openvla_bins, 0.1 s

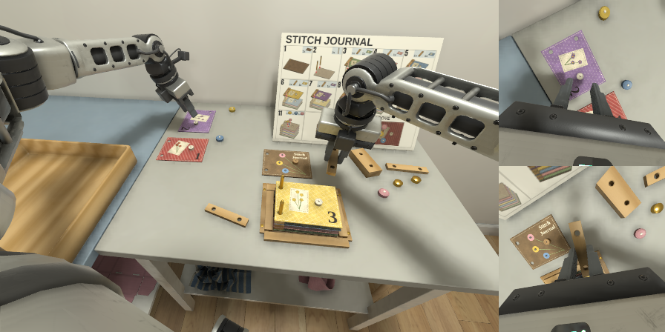R 203 -23 518, 6 56 82, 94 25 -24, 19. L -191 -177 689, 24 48 85, 72 50 -48, 34. Base. Head 25 46. Camera 438, 0 -70 -72

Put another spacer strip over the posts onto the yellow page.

116 136 114 128 123 124 1 128 128 128 128 128 128 79 128 128 128 128 128
